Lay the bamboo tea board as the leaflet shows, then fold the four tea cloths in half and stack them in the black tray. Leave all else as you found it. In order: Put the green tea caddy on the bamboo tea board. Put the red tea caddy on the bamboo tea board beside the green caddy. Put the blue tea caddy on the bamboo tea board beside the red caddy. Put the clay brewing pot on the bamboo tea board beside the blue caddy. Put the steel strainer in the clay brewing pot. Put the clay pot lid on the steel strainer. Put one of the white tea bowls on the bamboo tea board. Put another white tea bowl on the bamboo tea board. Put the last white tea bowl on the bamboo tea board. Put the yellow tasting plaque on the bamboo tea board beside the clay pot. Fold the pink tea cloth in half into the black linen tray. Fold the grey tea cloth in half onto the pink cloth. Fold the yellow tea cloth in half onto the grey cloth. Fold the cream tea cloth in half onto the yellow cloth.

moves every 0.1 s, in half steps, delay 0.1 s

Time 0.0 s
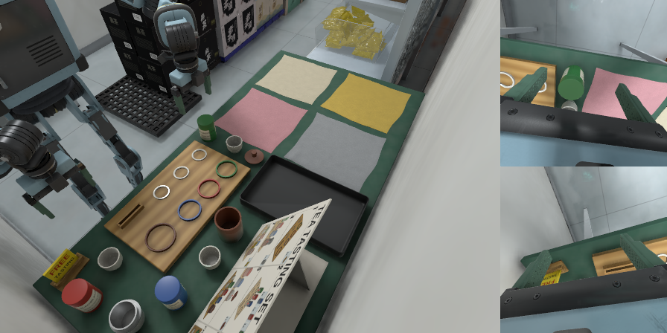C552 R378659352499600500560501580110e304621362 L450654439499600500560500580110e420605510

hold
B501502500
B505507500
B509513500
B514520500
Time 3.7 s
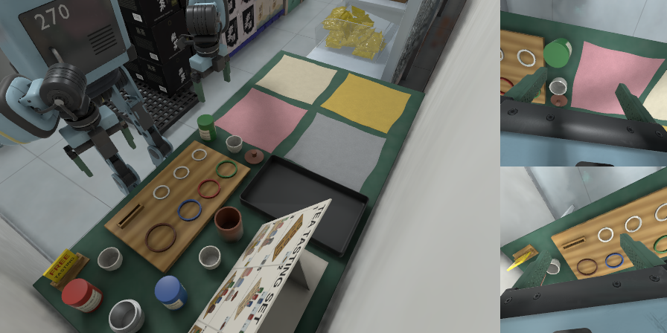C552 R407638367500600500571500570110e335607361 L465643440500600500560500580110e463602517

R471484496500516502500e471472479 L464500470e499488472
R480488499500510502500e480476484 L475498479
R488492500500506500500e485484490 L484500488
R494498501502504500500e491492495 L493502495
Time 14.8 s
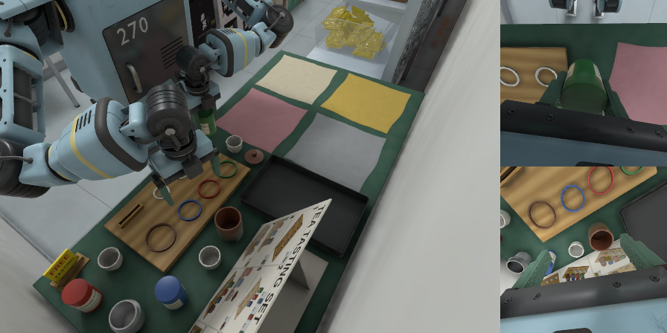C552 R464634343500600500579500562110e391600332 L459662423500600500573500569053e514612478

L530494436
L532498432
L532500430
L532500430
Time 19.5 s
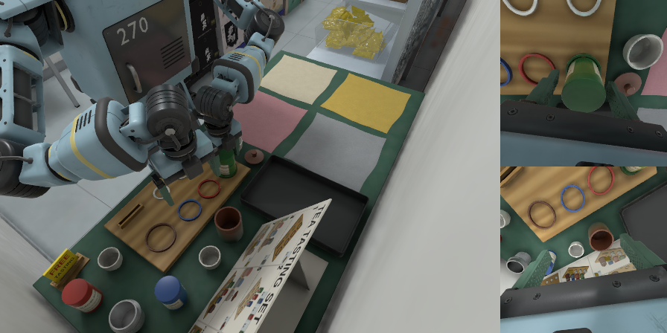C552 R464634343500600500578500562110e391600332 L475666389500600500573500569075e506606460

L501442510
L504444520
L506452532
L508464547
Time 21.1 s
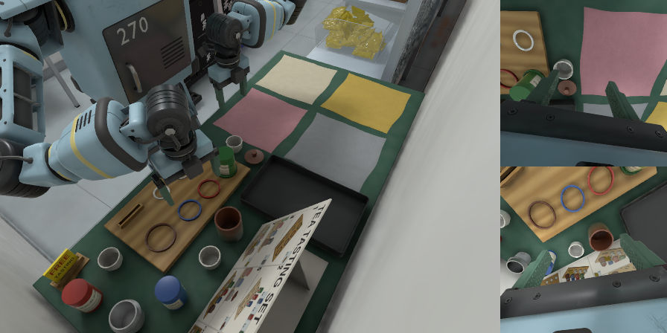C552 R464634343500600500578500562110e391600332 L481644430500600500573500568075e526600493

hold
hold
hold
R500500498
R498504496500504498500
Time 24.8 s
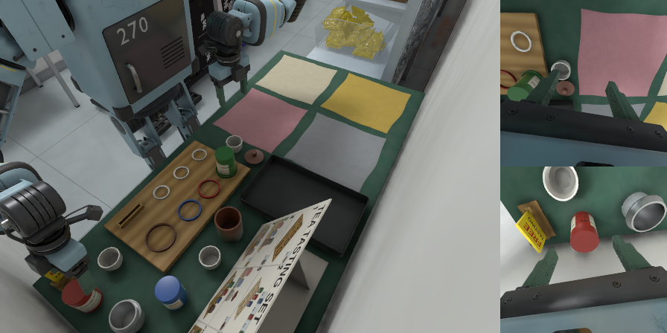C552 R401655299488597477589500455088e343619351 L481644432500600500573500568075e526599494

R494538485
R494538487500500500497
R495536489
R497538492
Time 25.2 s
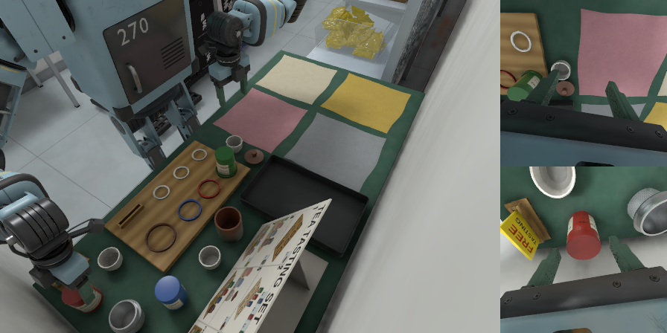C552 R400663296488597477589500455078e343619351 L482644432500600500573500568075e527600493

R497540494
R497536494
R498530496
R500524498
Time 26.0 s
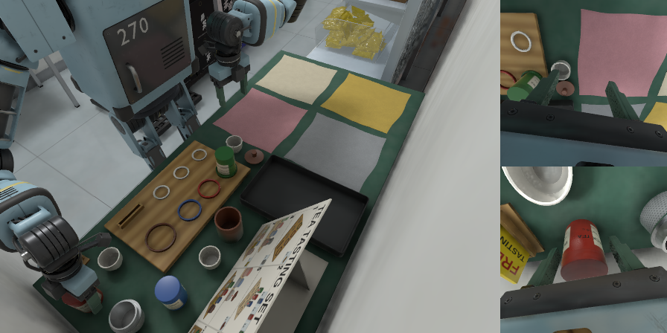C552 R399674294488597477589500455078e344623354 L481644432500600500573500568075e527600493

hold
hold
R500498498500500500495
hold
R500500500500500500495
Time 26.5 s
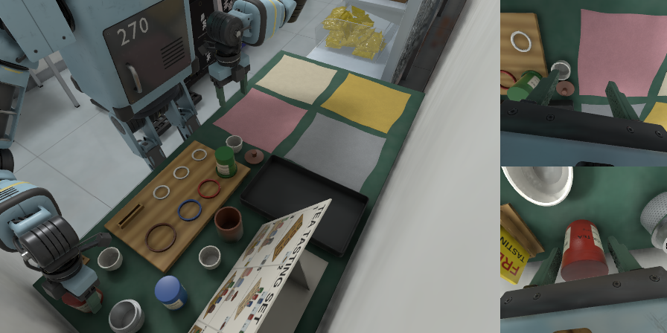C552 R399674294488597477589500455073e344623354 L481644432500600500573500568075e527600493

hold
R500500500500500500495
R500500500
R500500500500500500495
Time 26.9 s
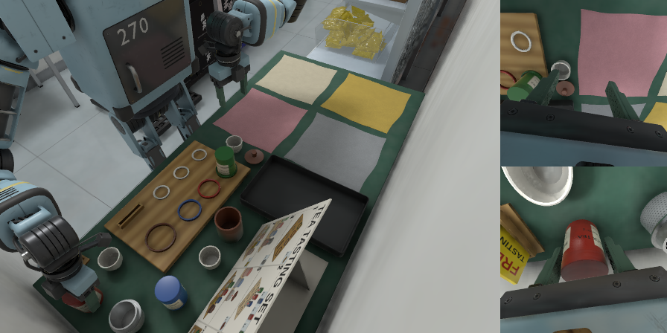C552 R399674294488597477589500455063e344623354 L481644432500600500573500568075e527600493

hold
R500500500500500500495
hold
R500500500500500500495
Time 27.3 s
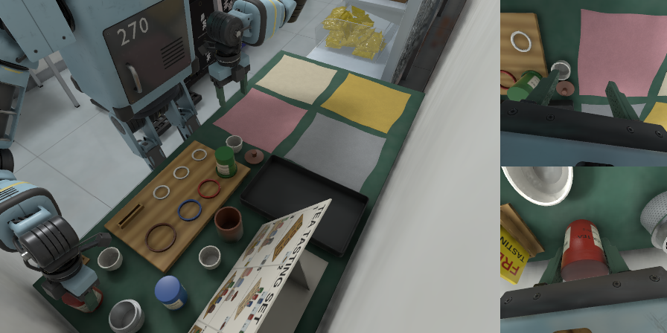C552 R399674294488597477589500455053e344623354 L481644432500600500573500568075e527600493

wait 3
R500492500
R500480502
R502464502
R505454505
R509448511500498500500
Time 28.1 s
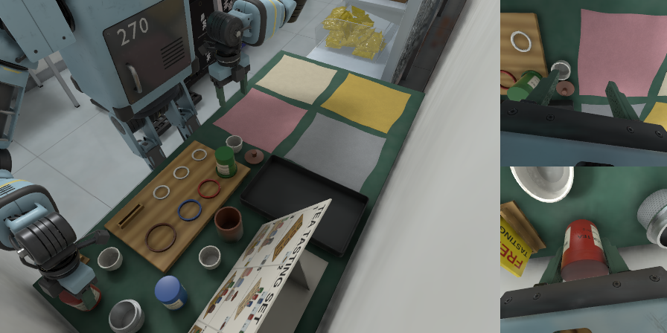C552 R399670295488597477589500455053e344622353 L481644432500600500573500568075e527600493

R517448520500496500500
R526456531500492500500
R535468542502490500500
R545482551502488500500
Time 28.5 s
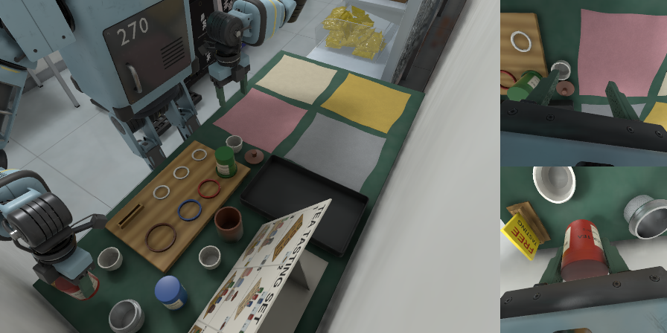C552 R403660299489597476591500458053e344620351 L481644432500600500573500568075e527600493

R554492558500486500500e513498492
R556496562500484500500e512490484
R554496562500484500500e516488482
R554500564502484500500e520488479
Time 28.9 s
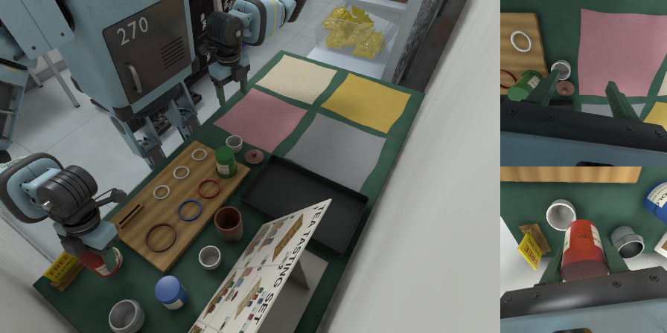C552 R413657311491596475595500467053e347620350 L482644432500600500573500568075e526599493

R556496562500484498500e525486477
R554496562500484498500e532496482
R554496562500484500500e538500485
R556496562502484500500e545504488
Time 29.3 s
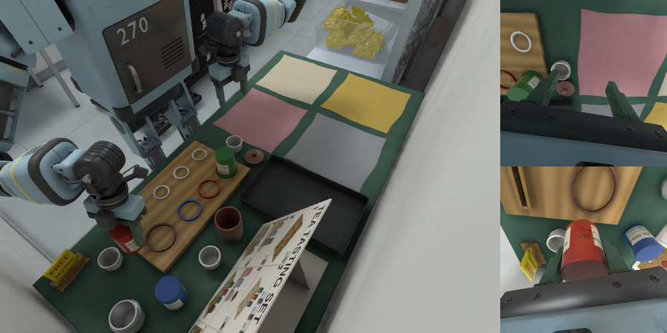C552 R425657324495596474598500479053e353618345 L481644432500600500573500568075e526600493

R556496562502484500500e549500488
R554500564502484500500e551498486
R554498564500484498500e554494483
R552502564500486500500e559494487
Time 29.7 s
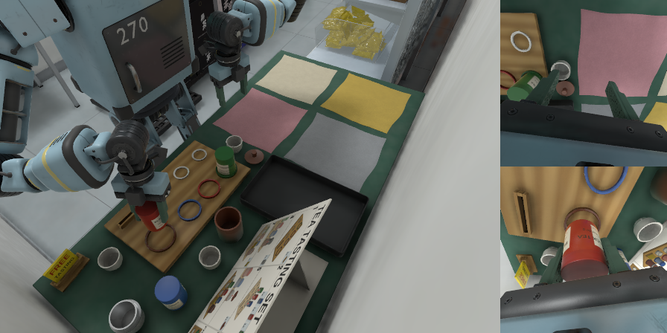C552 R437656337498597474600500491053e363618343 L481644432500600500573500568075e526599494

R552500564500486500500e561494490
R552500564500486500500e565492492
R550504564502488500500e568490494
R552502564502488500500e570488495
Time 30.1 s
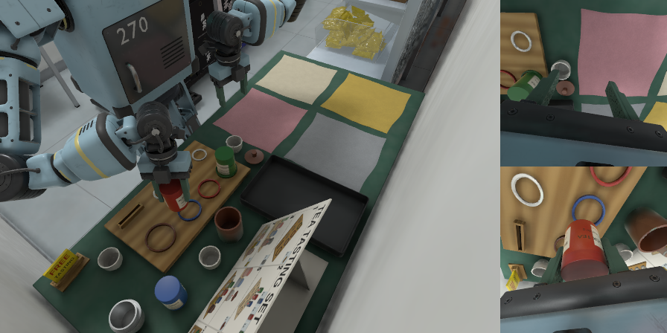C552 R448657351500596474600500501053e377617340 L481644432500600500573500568075e526599494

R552502562500486500500e570486499
R543508553500488500500e558498509
R536514544500490498500e544510517
R526522533
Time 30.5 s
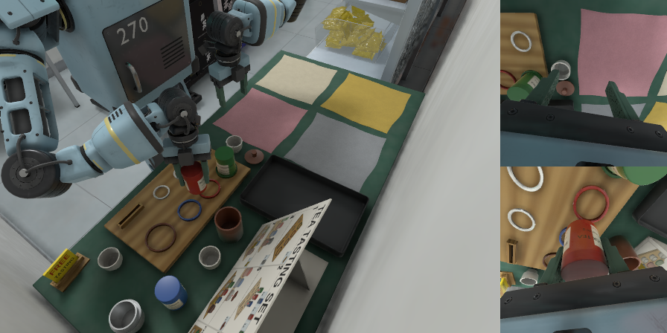C552 R459658364503597474599500510053e391615341 L482644432500600500573500568075e526599494

R517526522500496500500
R509530511
R502528504
R500522500
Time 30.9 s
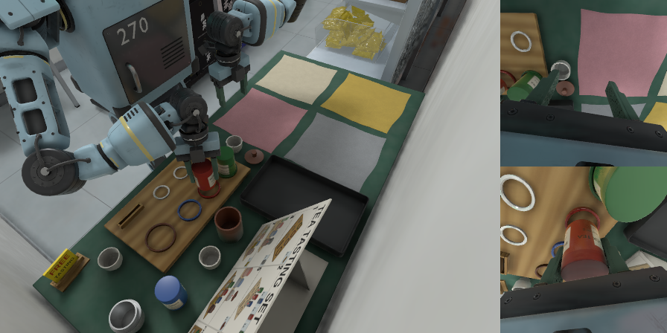C552 R463664369504596474599500514053e396618344 L482644432500600500573500568075e526599493

R500514500
R500506500
hold
hold
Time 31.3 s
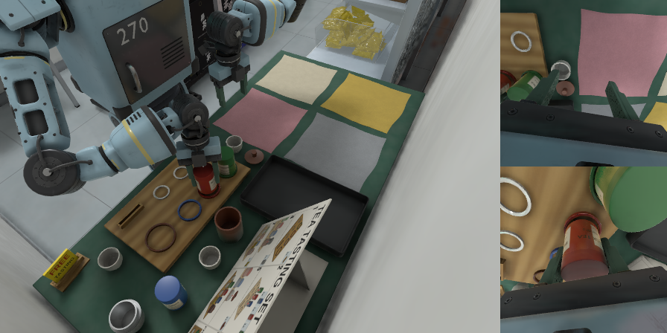C552 R463667369504597474599500514053e395619345 L481644432500600500573500568075e526599493

R500500500
R502502498
R504504498
R502504500
R502504500
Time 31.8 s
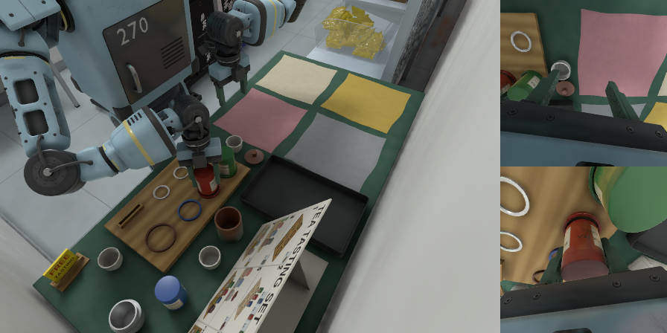C552 R463668369504596474599500514053e395619345 L481644432500600500573500568075e526599493

R500506500
R500506500
R500506500
R500506500
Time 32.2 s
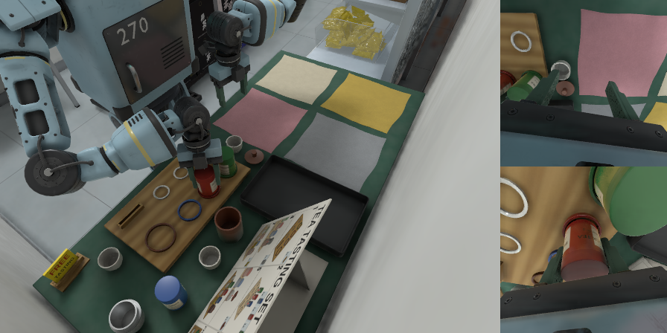C552 R463669369504596474599500514053e395620345 L481644432500600500573500568075e526599493

R500506500
R500506500
R500506500
R500506502
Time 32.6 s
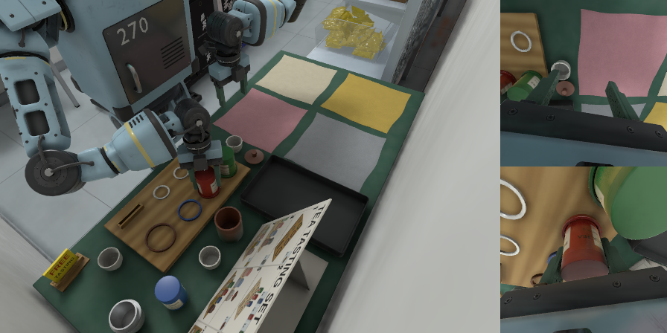C552 R464670369504596474599500514053e395620345 L481644432500600500573500568075e526599493

R500500500
hold
hold
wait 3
R500500500500500500519
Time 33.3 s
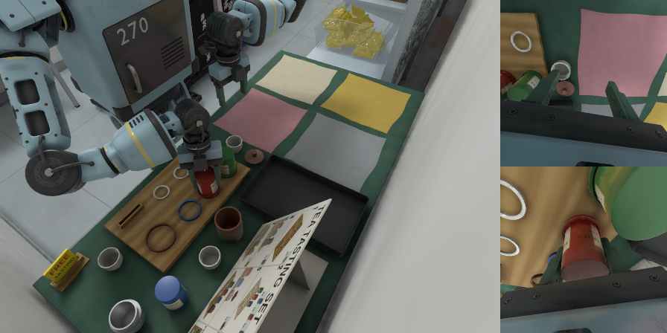C552 R464670369504597474599500514053e395620345 L481644432500600500573500568075e526599494

hold
hold
hold
hold
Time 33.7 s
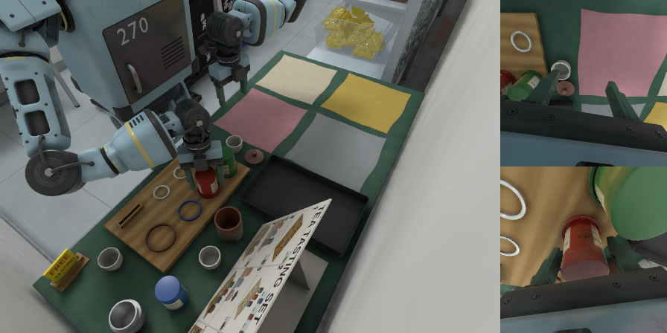C552 R464670369504597474599500514072e395620345 L481644432500600500573500568075e526599493

hold
R500498500
R500492502
R500482502
R500466502
R498454502
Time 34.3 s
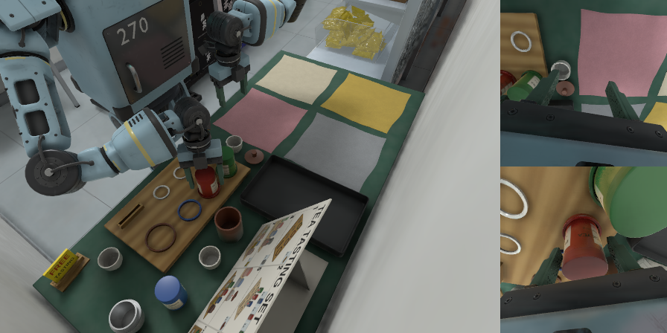C552 R463669369504597474599500514072e395620345 L481644432500600500573500568075e526599493

R496444499500498500500e508474481
R495442489500494500500e508454467
R491448475500490500500e497436456
R487460461500486500503e480440456
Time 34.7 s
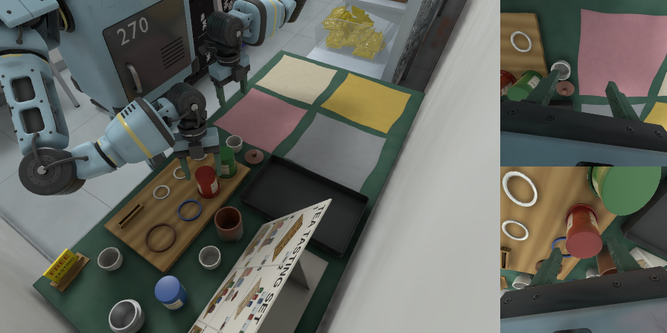C552 R463657368505596474599499516072e397614341 L481644432500600500573500568075e526600493

R483474446500480500500e459452463
R478488434502474502500
R477490426500472500500
R478494424500472500500
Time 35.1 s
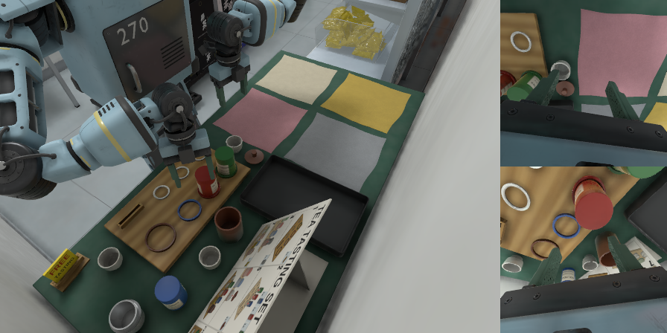C552 R459651357508597476595500530075e388603333 L482644432500600500573500568075e526599494

R476496424500472500500
R478496424500472500503
R478498422500472500500
R480498422500472500500
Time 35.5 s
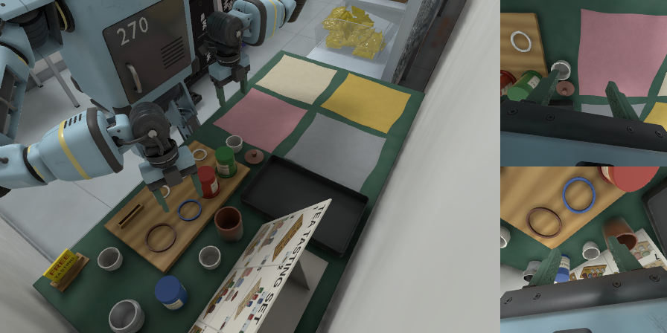C552 R454650341513597478587500549078e374596329 L481644432500600500573500568075e526599494

R482500422500470500500
R486502423500470498500
R490506423498470498500
R492510422498468500500
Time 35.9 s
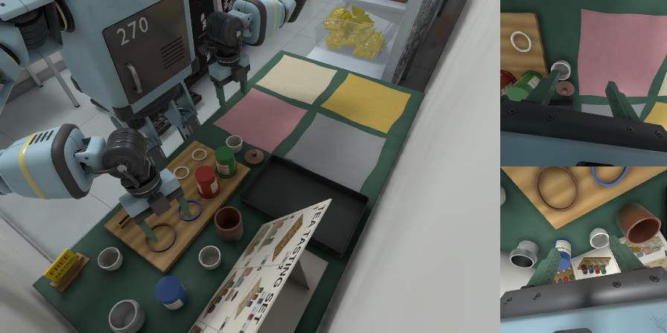C552 R450650324518597482574499567078e364590328 L481644432500600500573500568075e526599494

R492510422500468500500e490484497
R495508424500468500500
R496508436498472500500
R496506450498478500500
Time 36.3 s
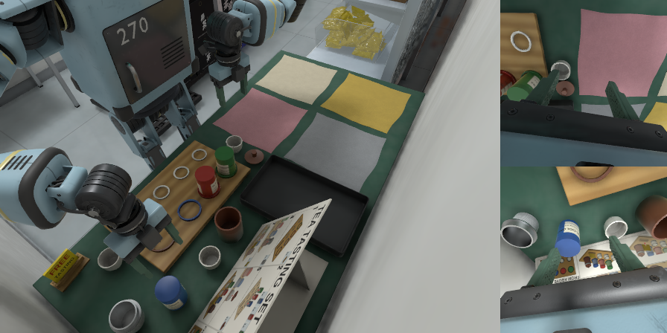C552 R449652308522597486556499583078e362588327 L481644432500600500573500568075e526599494

R497504462500484500500
R499502476500490500500
R499502490
R500502498
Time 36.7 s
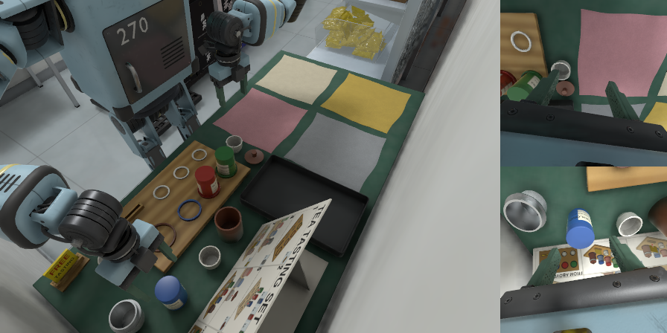C552 R448653299523597489546499589078e363588327 L481644432500600500573500568075e526599494

hold
R500500500
R500500500
R500504500
R502510498500500500497
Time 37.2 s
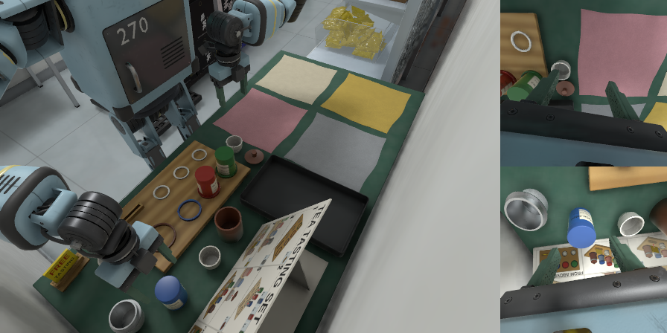C552 R448653299523597489545500589078e363588327 L481644432500600500573500568075e526599494

R504518498
R505524495
R505530495
R507536493
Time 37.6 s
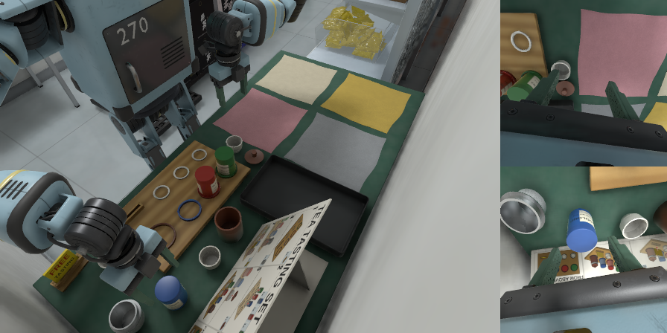C552 R449657298523597489545500589075e364589327 L481644432500600500573500568075e526599494

R507540495
R507542495
R507542495
R506540497
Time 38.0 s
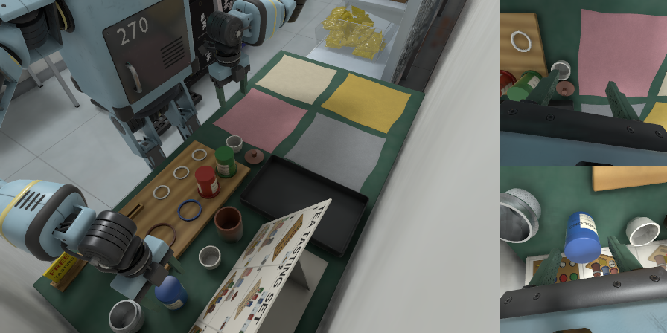C552 R450666297523597489545500589075e367593328 L481644432500600500573500568075e526599494

R504534498
R504526498
R502520498
R502514500
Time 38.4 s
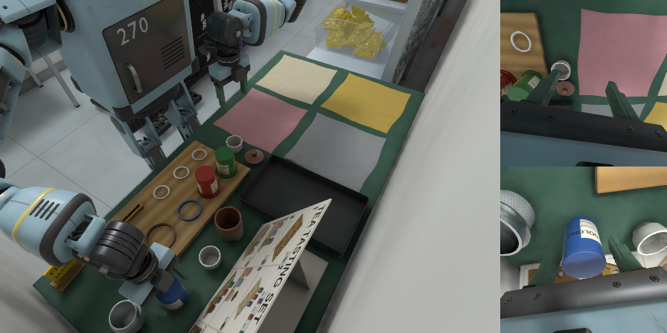C552 R451673296523597489545500589075e370596329 L481644432500600500573500568075e526599494

hold
hold
hold
R500500500500498500495
hold
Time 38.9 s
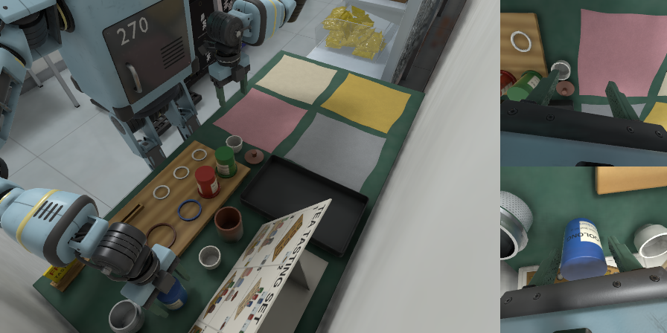C552 R451674296523597489545500589075e371597329 L481644432500600500573500568075e526599494

hold
R500500500500500500495
hold
R500500500500500500495
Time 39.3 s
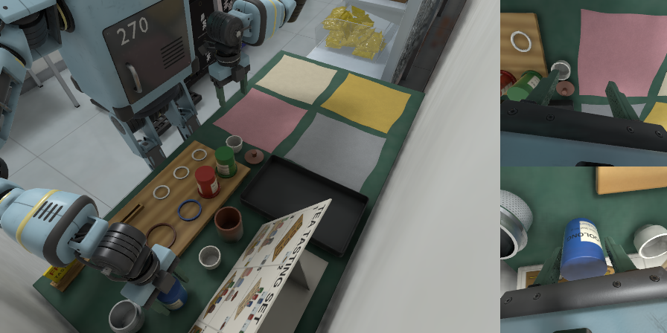C552 R452674296523597489545500590065e371597329 L481644432500600500573500568075e526599494

hold
R500500500500500500495
hold
R500500500500500500495
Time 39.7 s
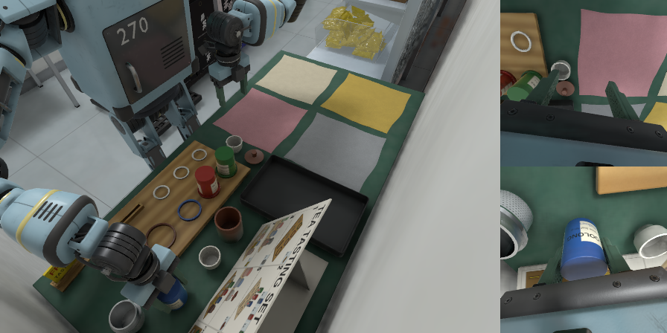C552 R451674296523597489545500590055e371597329 L481644432500600500573500568075e526599494

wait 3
R500500500500500500495
hold
hold
R498492500
R498482500
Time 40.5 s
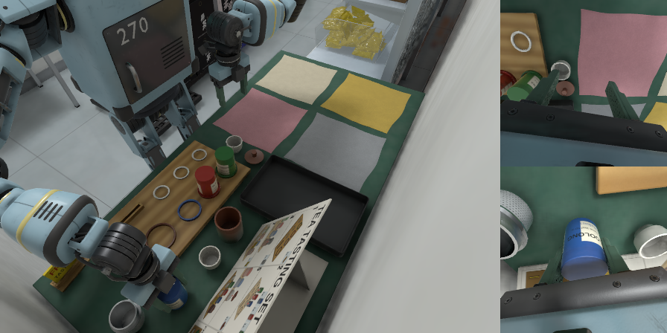C552 R451674296523597489544500590053e371597329 L481644432500600500573500568075e526599494

R498468502
R497460508e487476492
R498454516500498500500
R500454528500496500500
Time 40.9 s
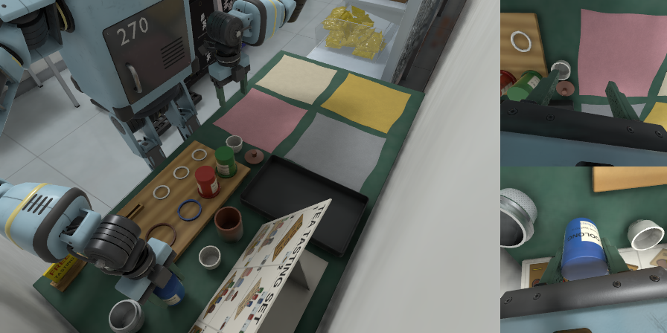C552 R451667297523597488544500590053e369594328 L481644432500600500573500568075e526599493

R501462544500492500500
R503474556500490500500
R504486566500488500500
R505494574500486500500
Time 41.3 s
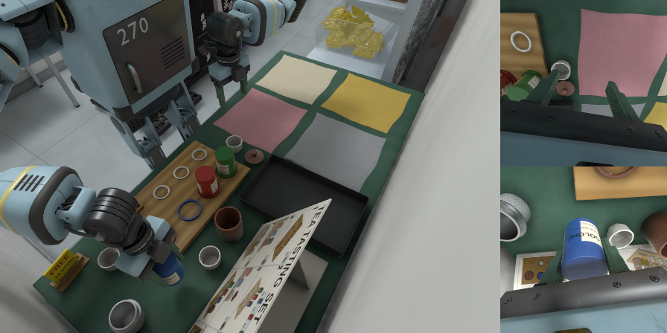C552 R451660307524596490539500592053e365591328 L481644432500600500573500568075e527600493

R506498580500486500500
R506498580502486500500
R506498580502484500500
R506500580500484500500
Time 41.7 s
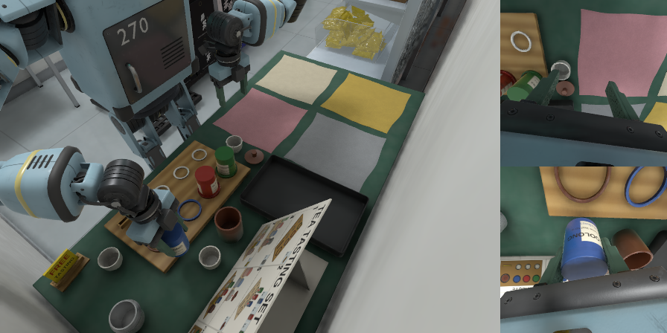C552 R453659324525596492529500596053e363591328 L481644432500600500573500568075e527600493

R504502580500486500500
R502504578500488500500
R501506574500488500500e514508502
R502510568500488502500
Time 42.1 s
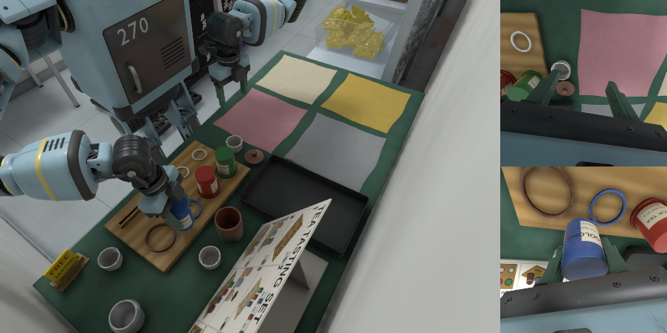C552 R453660341526596495519500598053e365594329 L481644432500600500573500568075e527600493

R503514554502490500500
R501522540502494500500
R501522526500496500500
R500520514
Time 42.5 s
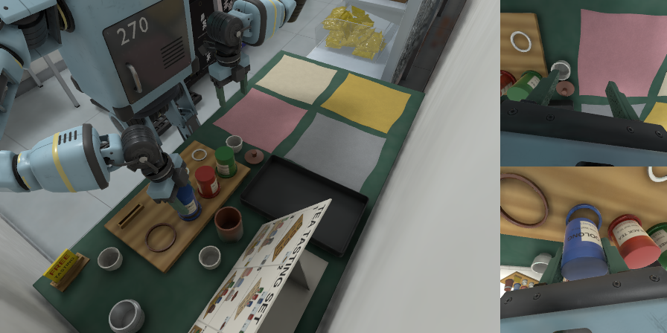C552 R454663352526597497513500599053e368597330 L481644432500600500573500568075e526599494

R500518504
R500512500
R500506500
hold
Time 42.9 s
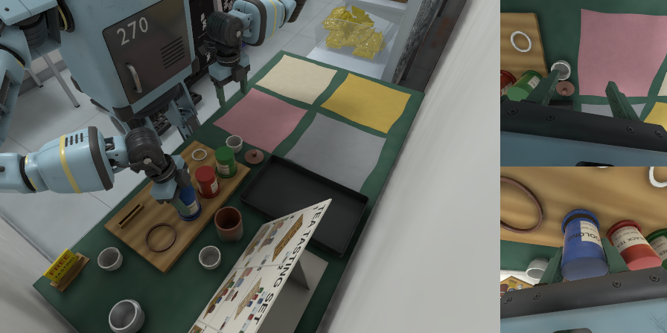C552 R454667353526597497512500599053e369599330 L481644432500600500573500568075e526599494

R500500500
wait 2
R500500498
R500502498
R500504500
R500506500
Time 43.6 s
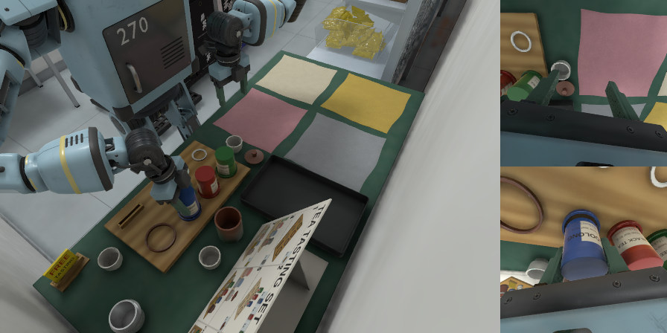C552 R454667353526597497512500599053e368599330 L481644432500600500573500568075e526599494

R500506500
R500506500
R500506500
R500500500
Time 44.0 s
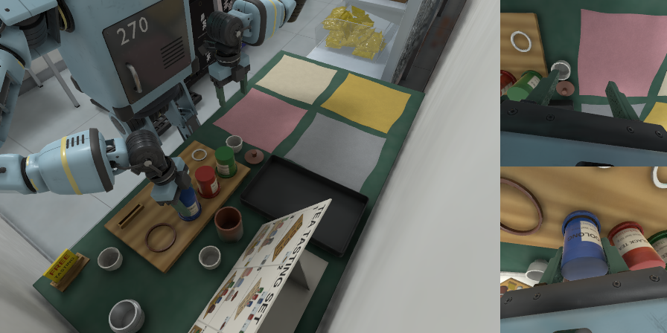C552 R454668353526597497512500599053e369600331 L481644432500600500573500568075e526599494

hold
hold
hold
hold
